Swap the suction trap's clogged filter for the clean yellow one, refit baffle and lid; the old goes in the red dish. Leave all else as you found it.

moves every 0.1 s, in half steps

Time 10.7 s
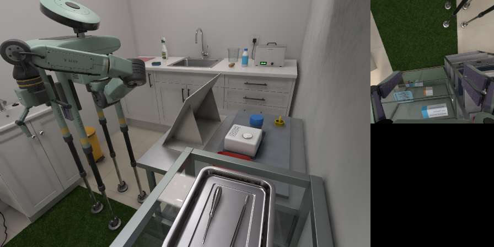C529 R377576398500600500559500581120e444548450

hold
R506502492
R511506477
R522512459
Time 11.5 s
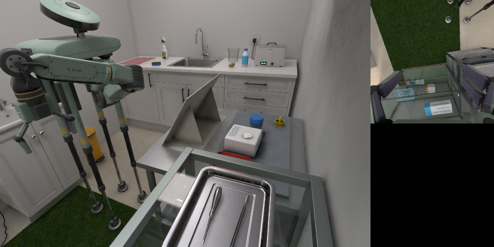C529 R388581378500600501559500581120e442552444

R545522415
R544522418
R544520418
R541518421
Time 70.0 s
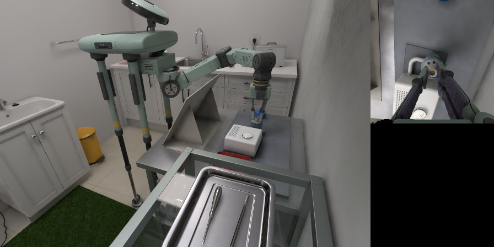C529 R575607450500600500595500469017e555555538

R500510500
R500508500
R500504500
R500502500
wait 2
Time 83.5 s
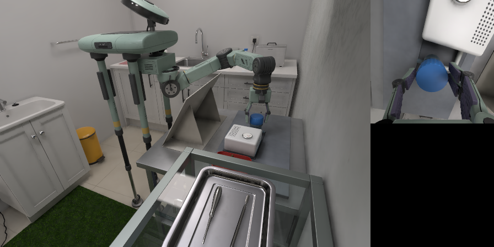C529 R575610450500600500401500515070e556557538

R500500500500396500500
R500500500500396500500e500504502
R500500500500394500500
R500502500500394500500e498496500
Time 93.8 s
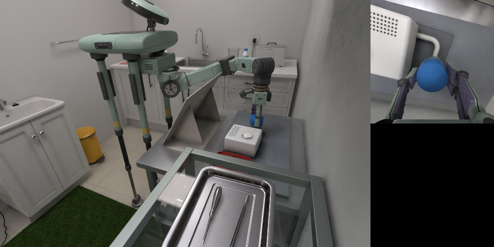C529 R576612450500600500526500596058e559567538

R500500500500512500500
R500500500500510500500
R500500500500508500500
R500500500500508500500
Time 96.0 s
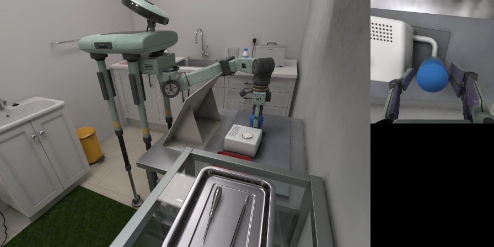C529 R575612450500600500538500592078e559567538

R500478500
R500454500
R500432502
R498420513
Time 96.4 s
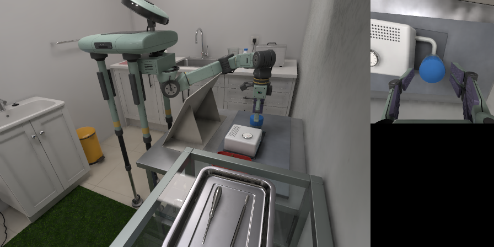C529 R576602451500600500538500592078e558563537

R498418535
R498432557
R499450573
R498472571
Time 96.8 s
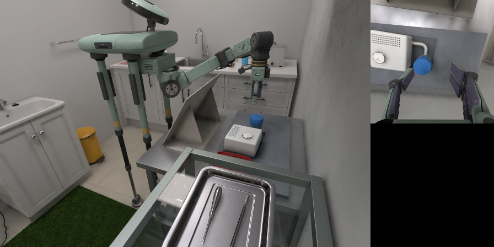C529 R575587462501600500538500592078e555556545

R498484555
R500492533
R500498514
hold
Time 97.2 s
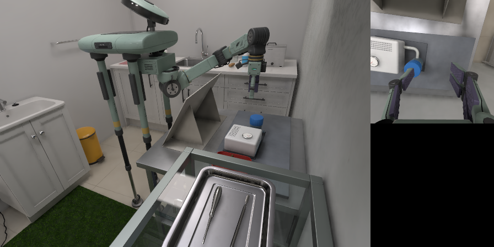C529 R574585470501600500538500592078e553556552

hold
hold
hold
hold
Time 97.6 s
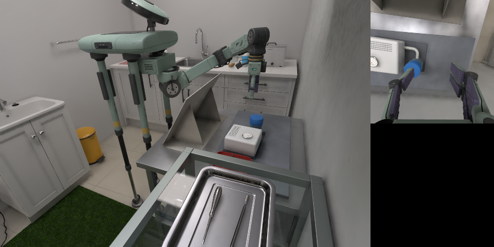C529 R574585470500600500538500592078e553556552

hold
hold
hold
hold
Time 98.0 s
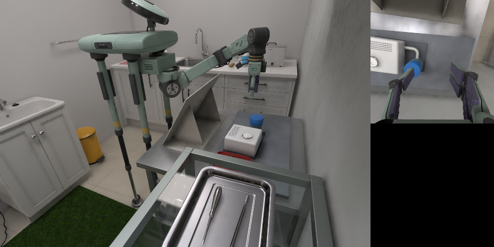C529 R574585470500600500538500592078e553556552

done
